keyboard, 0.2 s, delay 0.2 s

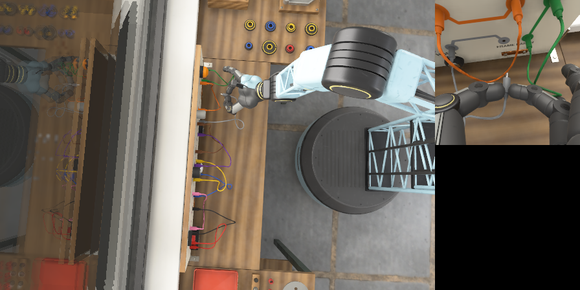R 46 1350 308, -62 78 10, 23 6 97, 4, tips 0 -16 159, 30 92 178, 0 11 162, -30 93 177. Base. Camera 1467, 1 100 9, 100 -1 0

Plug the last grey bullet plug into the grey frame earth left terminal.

> a19 f5 w2 x4 index 0 2 -1
